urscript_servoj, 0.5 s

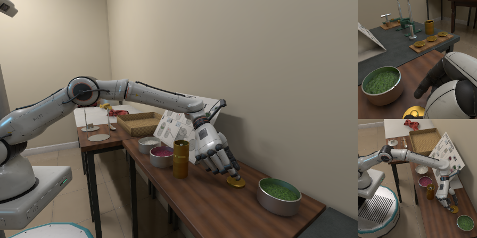R joints -11 51 55 -80 85 127, 887 -55 835, 63 -22 -75, -33 -94 0, 21, tips 21 36 176, 21 96 178, 9 62 105, -14 57 94, -30 55 84. Torso joints 306. Camera 668 -581 1145, 3 97 -24, 100 -3 3
servoj([-0.1866, 0.8861, 0.9528, -1.4029, 1.4831, 2.2224])
rq_move(215)
set_thumb([0.021, 0.036, 0.176])
set_index([0.021, 0.096, 0.178])
set_middle([0.009, 0.062, 0.105])
set_ring([-0.014, 0.057, 0.094])
set_little([-0.030, 0.055, 0.084])
set_torso([0.306])

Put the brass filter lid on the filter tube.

servoj([-0.1956, 0.9065, 0.9495, -1.4063, 1.4793, 2.2449])
rq_move(227)
set_thumb([0.021, 0.040, 0.176])
set_index([0.021, 0.092, 0.178])
